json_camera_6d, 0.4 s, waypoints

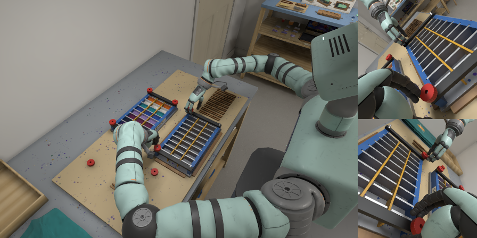R 69 -43 1010, -5 68 73, -79 42 -45, 33, tips 14 18 104, 20 62 105, 6 66 106. L -105 110 857, -6 67 74, -46 64 -62, 32, tips 10 -18 104, 17 -63 105, 6 -61 105. Base. Camera 784, 5 -68 -73
{"right": {"position": [0.069, -0.043, 1.010], "rotation": [0.614, 0.601, -0.512, -0.788, 0.424, -0.446], "gripper": 0.033, "thumb": [0.014, 0.018, 0.104], "index": [0.020, 0.062, 0.105], "middle": [0.006, 0.066, 0.106]}, "left": {"position": [-0.105, 0.110, 0.857], "rotation": [0.888, 0.373, -0.269, -0.456, 0.639, -0.620], "gripper": 0.032, "thumb": [0.010, -0.018, 0.104], "index": [0.017, -0.063, 0.105], "middle": [0.006, -0.061, 0.105]}, "base": [0.000, 0.000, 0.000]}

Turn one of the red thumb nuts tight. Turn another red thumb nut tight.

{"right": {"position": [0.054, -0.062, 1.027], "rotation": [0.612, 0.604, -0.511, -0.789, 0.424, -0.445], "gripper": 0.031, "thumb": [0.013, 0.018, 0.105], "index": [0.020, 0.061, 0.106], "middle": [0.005, 0.059, 0.104]}, "left": {"position": [-0.075, 0.122, 0.848], "rotation": [0.883, 0.376, -0.283, -0.467, 0.634, -0.616], "gripper": 0.032, "thumb": [0.012, -0.017, 0.104], "index": [0.021, -0.060, 0.105], "middle": [0.006, -0.061, 0.105]}, "base": [0.000, 0.000, 0.000]}
